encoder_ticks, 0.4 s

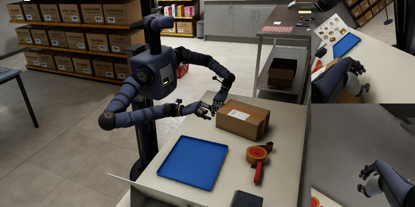R joints 42 77 -62 139 145 49 -77, 516 -217 1075, 84 20 -51, 49 11 86, 18, tips 16 30 124, 24 63 126, 6 63 125, -10 40 66, -21 39 60. L joints 22 65 -39 115 98 -73 -60, 350 236 832, -10 1 -99, 9 100 0, 35, tips 15 -22 124, 21 -72 125, 4 -72 125, -13 -73 122, -28 -74 108. Torso joints 680. Base. Camera 979 -1222 1786, -54 68 -49, 81 58 -9
2522,2923,1342,3634,3702,2604,1173,18,16,30,124,24,63,126,6,63,125,-10,40,66,-21,39,60,2303,2785,1605,3359,3162,1222,1362,35,15,-22,124,21,-72,125,4,-72,125,-13,-73,122,-28,-74,108,680,0,0,2048

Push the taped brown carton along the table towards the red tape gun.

2525,2941,1351,3630,3701,2584,1193,18,15,30,125,24,63,126,6,62,125,-10,40,66,-21,39,60,2313,2776,1604,3348,3162,1213,1363,35,15,-22,124,21,-72,125,4,-72,125,-13,-73,122,-28,-74,109,680,0,0,2048
